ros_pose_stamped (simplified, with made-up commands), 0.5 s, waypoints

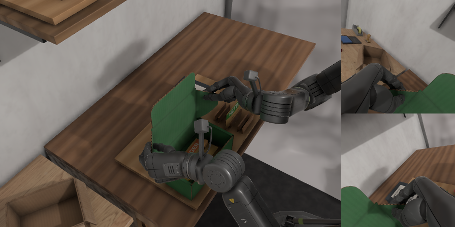R 467 -43 195, 86 22 -47, 25 -97 0, 0, tips 14 39 124, 24 51 126, 6 54 125, -10 42 56, -22 42 51. L 523 195 194, 66 -59 -47, -67 -74 0, 0, tips 14 -39 124, 24 -51 125, 7 -53 126, -10 -41 57, -21 -40 52. Base. Camera 224 608 840, 35 -60 -72, -89 -44 -6
right_pose: {position: {x: 0.4665, y: -0.0432, z: 0.1949}, orientation: {x: -0.850, y: -0.107, z: -0.511, w: 0.065}}
right_gripper: {position: 0.0000}
right_thumb: {thumb_x: 0.0144, thumb_y: 0.0391, thumb_z: 0.1237}
right_index: {index_x: 0.0244, index_y: 0.0505, index_z: 0.1258}
right_middle: {middle_x: 0.0061, middle_y: 0.0535, middle_z: 0.1253}
right_ring: {ring_x: -0.0102, ring_y: 0.0417, ring_z: 0.0563}
right_little: {little_x: -0.0217, little_y: 0.0415, little_z: 0.0511}
left_pose: {position: {x: 0.5233, y: 0.1952, z: 0.1944}, orientation: {x: 0.800, y: -0.308, z: 0.481, w: 0.185}}
left_gripper: {position: 0.0000}
left_thumb: {thumb_x: 0.0144, thumb_y: -0.0389, thumb_z: 0.1235}
left_index: {index_x: 0.0235, index_y: -0.0505, index_z: 0.1253}
left_middle: {middle_x: 0.0070, middle_y: -0.0534, middle_z: 0.1257}
left_ring: {ring_x: -0.0095, ring_y: -0.0410, ring_z: 0.0573}
left_little: {little_x: -0.0214, little_y: -0.0404, little_z: 0.0520}
base: {forward: 0.0000, left: 0.0000, turn_left: 0.000}

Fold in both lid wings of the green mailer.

right_pose: {position: {x: 0.4649, y: -0.0143, z: 0.1945}, orientation: {x: -0.853, y: -0.069, z: -0.515, w: 0.041}}
right_gripper: {position: 0.0001}
right_thumb: {thumb_x: 0.0169, thumb_y: 0.0542, thumb_z: 0.1178}
right_index: {index_x: 0.0209, index_y: 0.0400, index_z: 0.1214}
right_middle: {middle_x: 0.0053, middle_y: 0.0464, middle_z: 0.1213}
right_ring: {ring_x: -0.0103, ring_y: 0.0426, ring_z: 0.0558}
right_little: {little_x: -0.0211, little_y: 0.0407, little_z: 0.0518}
left_pose: {position: {x: 0.5086, y: 0.1690, z: 0.1938}, orientation: {x: 0.814, y: -0.271, z: 0.486, w: 0.164}}
left_gripper: {position: 0.0008}
left_thumb: {thumb_x: 0.0169, thumb_y: -0.0527, thumb_z: 0.1187}
left_index: {index_x: 0.0212, index_y: -0.0416, index_z: 0.1221}
left_middle: {middle_x: 0.0051, middle_y: -0.0430, middle_z: 0.1204}
left_ring: {ring_x: -0.0096, ring_y: -0.0411, ring_z: 0.0574}
left_little: {little_x: -0.0209, little_y: -0.0400, little_z: 0.0523}
base: {forward: -0.0002, left: 0.0001, turn_left: 0.000}
